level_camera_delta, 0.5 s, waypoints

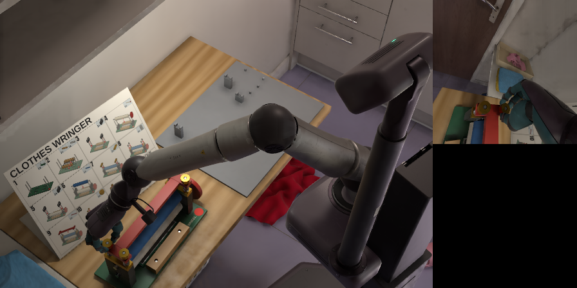R -267 1361 768, 0 100 0, -85 0 -53, 13, tips 8 32 123, 21 60 125, -1 61 125, -10 43 56, -22 42 51. Base. Camera 1534, 0 78 63, 100 0 0

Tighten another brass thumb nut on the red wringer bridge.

R500500500500500500487t519538480i499480492m506478488r500500500l501499500 B500500500
